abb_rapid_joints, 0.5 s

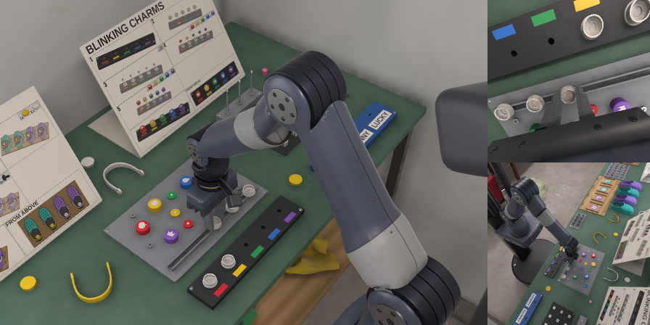R joints 7 48 87 0 47 -7, 522 -56 833, -2 0 -100, 0 100 0, 26. Torso joints 490. Base. Camera -52 570 1874, 43 -55 -71, -79 -62 0
MoveAbsJ [7.0,47.6,86.6,0.2,46.8,-7.2], vmax, fine, tool0;
g_MoveTo 25.5;
Set_torso [489.6];
Set_base [0.0,0.0,0.0];

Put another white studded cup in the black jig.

MoveAbsJ [7.6,41.8,94.1,0.2,45.1,-7.8], vmax, fine, tool0;
g_MoveTo 19.7;
Set_base [0.0,-0.3,0.0];
